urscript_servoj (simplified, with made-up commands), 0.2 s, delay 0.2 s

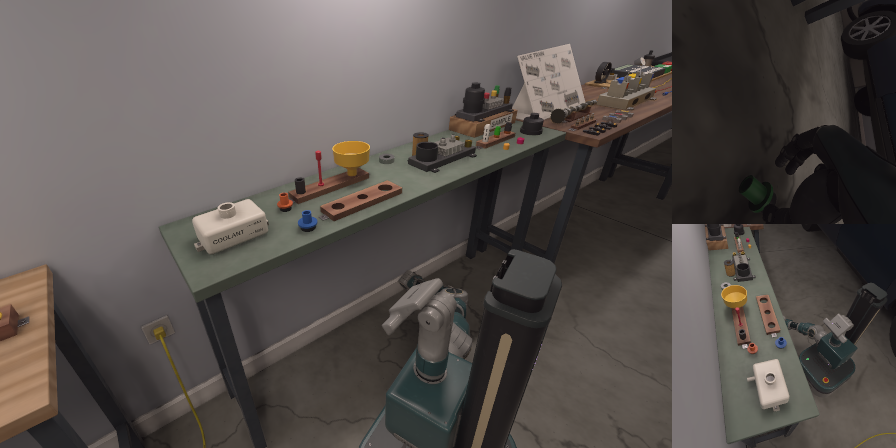R joints 27 63 -37 47 48 -105 95, 274 -632 71, -39 35 -85, -65 -76 -1, 42, tips 15 18 124, 24 75 126, 6 75 126, -10 40 66, -22 39 60. Torso joints 8. Base. Camera -144 574 1389, 53 -66 -54, -80 -59 -6
servoj([0.4761, 1.1030, -0.6522, 0.8176, 0.8312, -1.8365, 1.6659])
rq_move(144)
set_thumb([0.015, 0.018, 0.124])
set_index([0.024, 0.075, 0.126])
set_middle([0.006, 0.075, 0.126])
set_ring([-0.010, 0.040, 0.066])
set_little([-0.022, 0.039, 0.060])
set_torso([0.008])
set_base([0.000, 0.000, 0.0000])

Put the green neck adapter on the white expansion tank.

servoj([0.5189, 1.0452, -0.6783, 0.7110, 0.7922, -1.8207, 1.6131])
rq_move(143)
set_thumb([0.015, 0.019, 0.125])
